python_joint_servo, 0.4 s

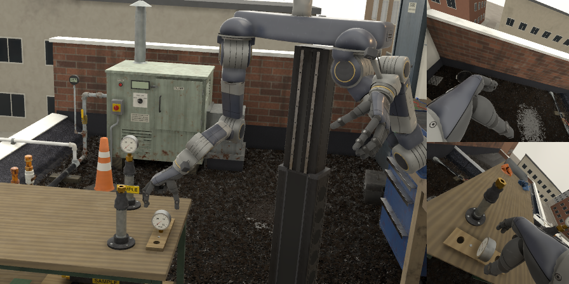R joints -37 -12 23 100 -31 -79 79, 373 -269 114, 1 0 -100, 49 -87 0, 85, tips 15 -4 124, 24 97 125, 6 97 125, -10 40 66, -22 39 59. L joints 86 47 -45 127 57 -96 78, 422 345 488, 50 -56 -66, -60 -78 20, 96, tips 15 12 123, 21 -106 124, 4 -106 125, -13 -107 122, -28 -104 102. Torso joints 829. Base. Camera 1568 770 803, -78 -55 -28, -59 81 5
right.servo_j([-0.649, -0.215, 0.408, 1.737, -0.550, -1.380, 1.377])
right.gripper.move(0.085)
right.move_thumb(0.015, -0.004, 0.124)
right.move_index(0.024, 0.097, 0.125)
right.move_middle(0.006, 0.097, 0.125)
right.move_ring(-0.010, 0.040, 0.066)
right.move_little(-0.022, 0.039, 0.059)
left.servo_j([1.507, 0.828, -0.791, 2.216, 1.001, -1.672, 1.367])
left.gripper.move(0.096)
left.move_thumb(0.015, 0.012, 0.123)
left.move_index(0.021, -0.106, 0.124)
left.move_middle(0.004, -0.106, 0.125)
left.move_ring(-0.013, -0.107, 0.122)
left.move_little(-0.028, -0.104, 0.102)
torso.move(0.829)
base.move(0.000, 0.000, 0.000)

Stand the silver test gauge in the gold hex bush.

right.servo_j([-0.645, -0.217, 0.400, 1.603, -0.567, -1.252, 1.432])
right.gripper.move(0.056)
right.move_thumb(0.016, 0.021, 0.124)
right.move_index(0.023, 0.083, 0.126)
right.move_middle(0.006, 0.085, 0.124)
right.move_ring(-0.010, 0.040, 0.063)
right.move_little(-0.021, 0.040, 0.057)
